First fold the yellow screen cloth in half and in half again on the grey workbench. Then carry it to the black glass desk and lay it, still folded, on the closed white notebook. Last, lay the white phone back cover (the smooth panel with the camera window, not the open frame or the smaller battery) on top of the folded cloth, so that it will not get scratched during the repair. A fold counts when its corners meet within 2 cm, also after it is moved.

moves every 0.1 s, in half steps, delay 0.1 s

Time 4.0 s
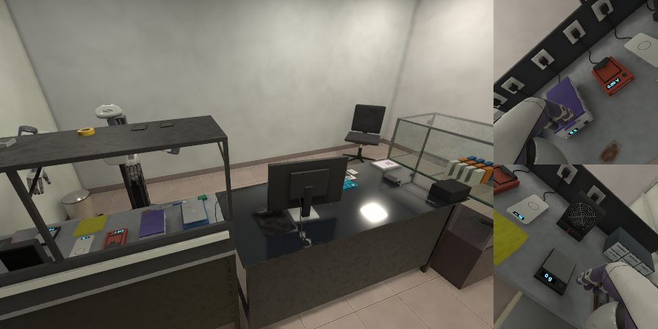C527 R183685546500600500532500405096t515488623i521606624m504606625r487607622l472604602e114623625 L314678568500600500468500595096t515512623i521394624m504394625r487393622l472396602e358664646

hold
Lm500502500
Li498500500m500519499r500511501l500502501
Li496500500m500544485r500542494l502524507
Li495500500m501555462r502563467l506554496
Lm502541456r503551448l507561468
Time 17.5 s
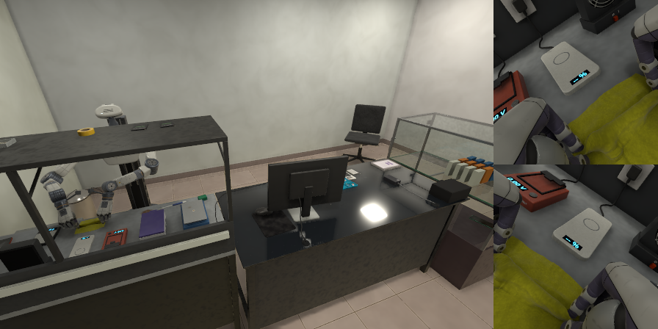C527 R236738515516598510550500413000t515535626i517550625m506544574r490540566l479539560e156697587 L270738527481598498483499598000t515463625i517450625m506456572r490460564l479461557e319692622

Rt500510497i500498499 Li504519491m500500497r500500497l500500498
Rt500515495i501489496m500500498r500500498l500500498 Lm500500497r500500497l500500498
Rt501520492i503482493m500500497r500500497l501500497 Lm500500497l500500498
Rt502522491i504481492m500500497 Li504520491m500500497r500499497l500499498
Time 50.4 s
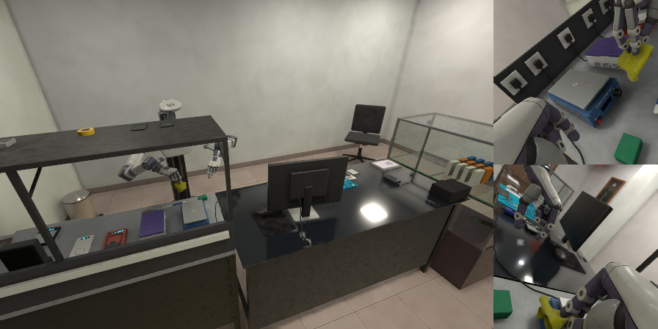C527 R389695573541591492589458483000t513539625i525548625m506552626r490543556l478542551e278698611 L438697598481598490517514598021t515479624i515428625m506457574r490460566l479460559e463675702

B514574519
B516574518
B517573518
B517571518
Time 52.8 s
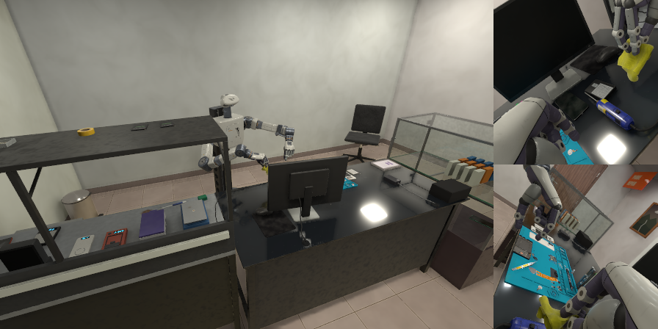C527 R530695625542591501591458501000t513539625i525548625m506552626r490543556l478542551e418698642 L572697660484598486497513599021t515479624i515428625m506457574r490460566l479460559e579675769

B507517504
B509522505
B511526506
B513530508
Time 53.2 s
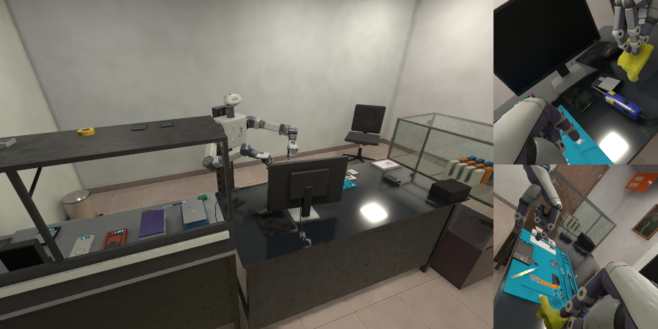C527 R540695629542591501591458503000t513539625i525548625m506552626r490543556l478542551e426698644 L582697664484598486496513599021t515479624i515428625m506457574r490460566l479460559e586675773

B515534509
B517538510
B519543511
B521546512
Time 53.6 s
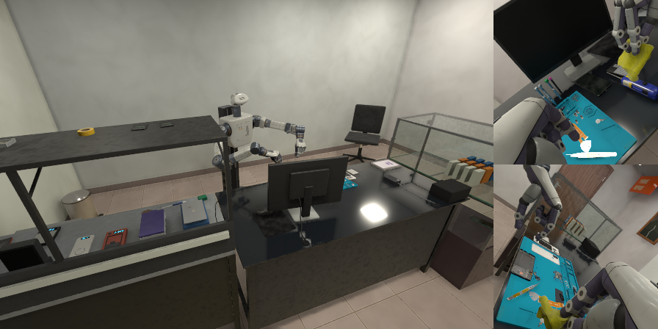C527 R559695637542591502591458505000t513539625i525548625m506552626r490543556l478542551e444698648 L600697673484598486493513599021t515479624i515428625m506457574r490460566l479460559e600675782

B523549513
B525553513
B527555514
B529558515
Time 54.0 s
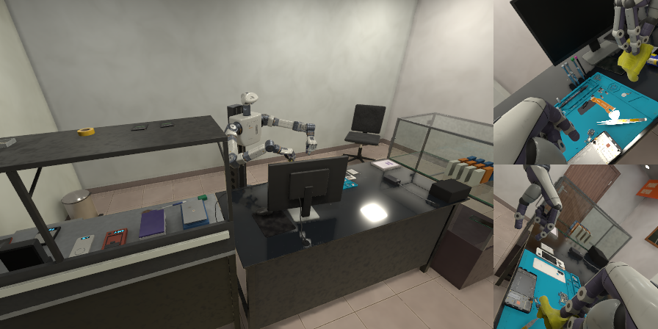C527 R587695648542591504590458508000t513539625i525548625m506552626r490543556l478542551e470698655 L626697686485598485489513598021t515479624i515428625m506457574r490460566l479460559e622675794

B530560516
B533561516
B535562517
B536565517
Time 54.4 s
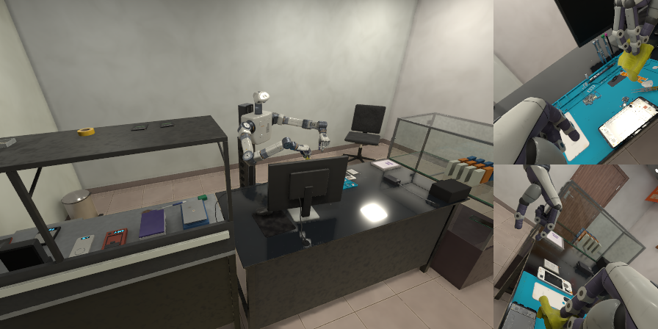C527 R620695662542591506590458513000t513539625i525548625m506552626r490543556l478542551e502698663 L658697702486598484484514598021t515479624i515428625m506457574r490460566l479460559e648675810

B537565517
B539565518
B540565518
B540564518
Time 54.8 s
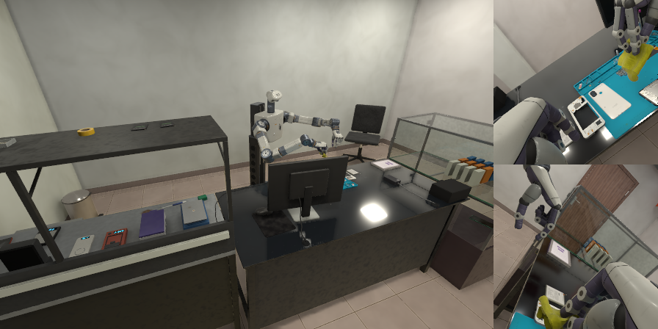C527 R658695678541591508589458517000t513539625i525548625m506552626r490543556l478542551e539698673 L693697720486598483479514597021t515479624i515428625m506457574r490460566l479460559e677675827

B541564517
B543564518
B543562517
B542559517
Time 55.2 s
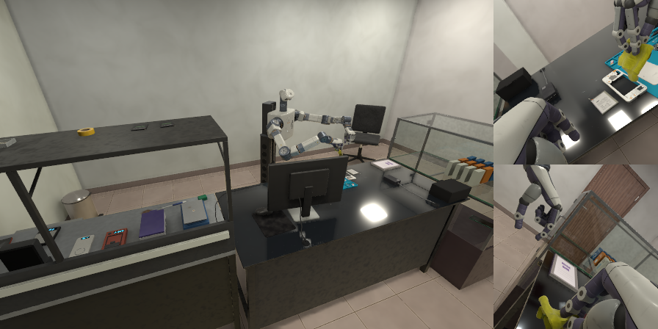C527 R695695695541591510588458522000t513539625i525548625m506552626r490543556l478542551e577698684 L728697739487598483474514596021t515479624i515428625m506457574r490460566l479460559e706675845

B542557516
B542556516
B541554516
B540551516
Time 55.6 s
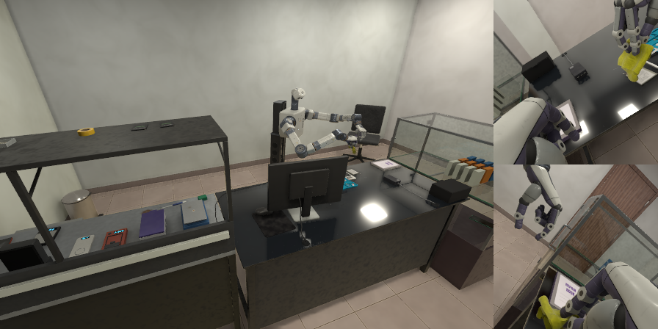C527 R729695710540591512587458526000t513539625i525548625m506552626r490543556l478542551e612698694 L760697755488598482470513594021t515479624i515428625m506457574r490460566l479460559e733675861

B538548514
B536544513
B535541513
B533538512
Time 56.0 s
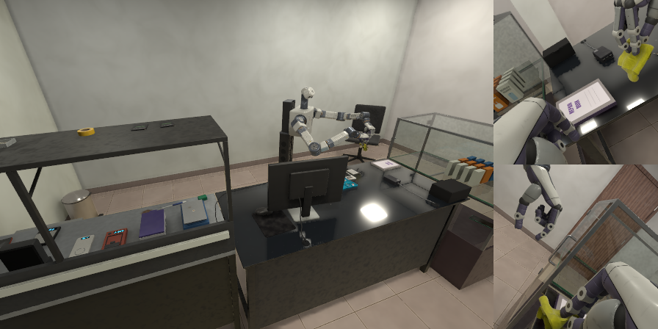C527 R758695724540591514586458530000t513539625i525548625m506552626r490543556l478542551e642698703 L787697770489598482466514593021t515479624i515428625m506457574r490460566l479460559e756675875

B531536511
B528532509
B525528509
B522524508
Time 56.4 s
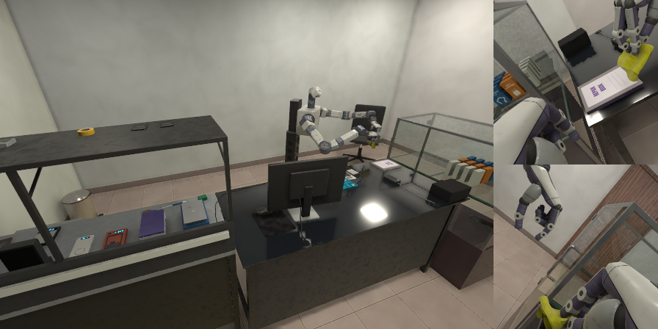C527 R779695734539591515585458533000t513539625i525548625m506552626r490543556l478542551e666698711 L807697782489598481463513592021t515479624i515428625m506457574r490460566l479460559e774675886

B518520507
B515516505
B512512504
B508508502
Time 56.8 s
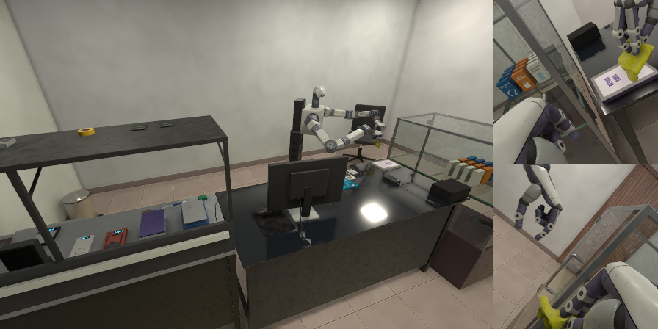C527 R792695740539591515584458534000t513539625i525548625m506552626r490543556l478542551e680698715 L819697788490598481461514591021t515479624i515428625m506457574r490460566l479460559e784675892

B504505501
hold
hold
hold
